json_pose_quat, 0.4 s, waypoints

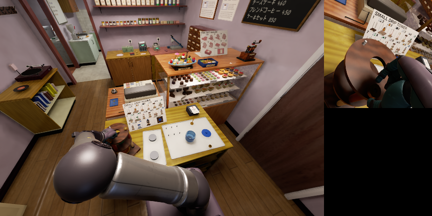R 471 346 327, -1 0 -100, 87 -49 -1, 20, tips 15 22 124, 15 72 125, 7 43 74, -10 40 66, -22 39 59. Base. Camera 19 132 979, 68 -22 -70, -30 -95 0
{"arm": {"position": [0.471, 0.346, 0.327], "rotation": [0.002, -0.863, -0.505, 0.003], "gripper": 0.020, "thumb": [0.015, 0.022, 0.124], "index": [0.015, 0.072, 0.125], "middle": [0.007, 0.043, 0.074], "ring": [-0.010, 0.040, 0.066], "little": [-0.022, 0.039, 0.059]}, "base": [0.000, 0.000, 0.000]}

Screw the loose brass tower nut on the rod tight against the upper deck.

{"arm": {"position": [0.469, 0.346, 0.327], "rotation": [0.000, -0.561, -0.828, 0.001], "thumb": [0.015, 0.023, 0.124], "index": [0.014, 0.071, 0.125], "little": [-0.021, 0.039, 0.059]}}
